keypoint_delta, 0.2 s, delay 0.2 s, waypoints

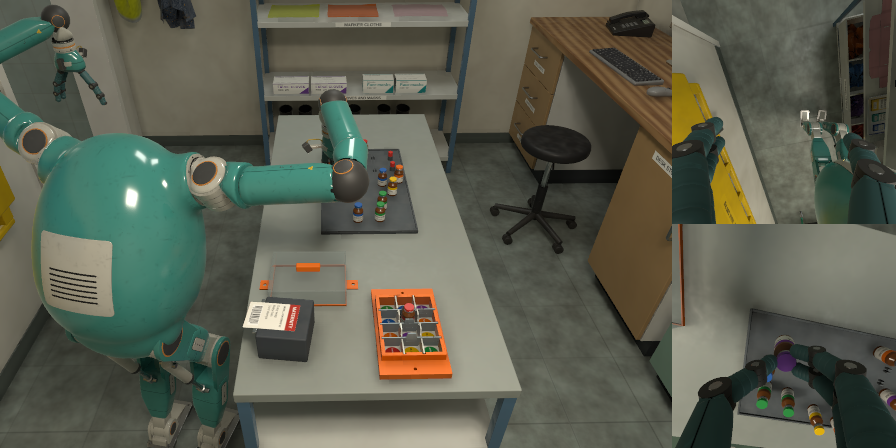R -10 785 1235, 0 100 1, -27 -1 96, 13, tips 0 -15 145, 12 15 146, -12 15 146. L -782 646 1489, 0 100 0, 97 0 -24, 126, tips 0 75 145, 12 -74 147, -12 -74 147. Base. Camera 1772, 0 61 80, 100 0 0

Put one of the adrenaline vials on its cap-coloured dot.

R533487412496501512503501486t500508497i500493497m500493497 L500500499 B501500500
